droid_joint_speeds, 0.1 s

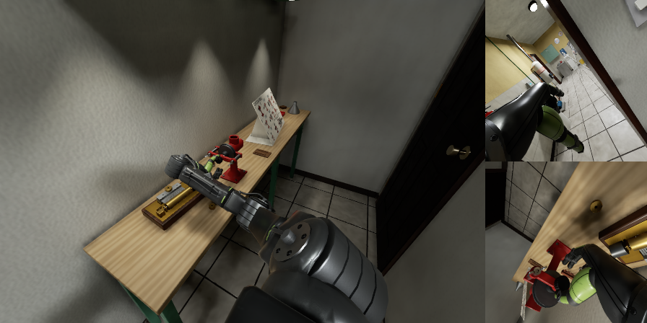R joints 37 37 -15 75 -15 -101 -102, 486 -599 150, 1 -100 0, 0 0 -100, 53, tips 13 11 124, 23 79 125, 6 79 125, -10 40 66, -21 39 60. L joints 46 60 -16 119 46 -77 34, 533 334 342, 46 1 -89, -89 -1 -46, 72, tips 15 13 123, 15 -106 124, 6 -43 74, -10 -40 66, -22 -39 59. Torso joints 425. Base. Head -60 34. Camera 68 -76 613, 41 -72 -56, -87 -50 0

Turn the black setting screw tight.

[-0.18, 0.09, 0.08, 0.30, 0.06, -0.14, -0.02, 0.49, 0.000, 0.000, 0.000, 0.000, 0.000, 0.000, 0.000, 0.000, 0.000, 0.000, 0.000, 0.000, 0.000, 0.000, 0.000, 0.00, 0.00, 0.00, -0.01, 0.00, 0.01, -0.01, 0.25, 0.000, 0.000, 0.000, 0.000, 0.000, 0.000, 0.000, 0.000, 0.000, 0.000, 0.000, 0.000, 0.000, 0.000, 0.000, 0.000, 0.000, 0.000, 0.00, 0.00, 0.00]
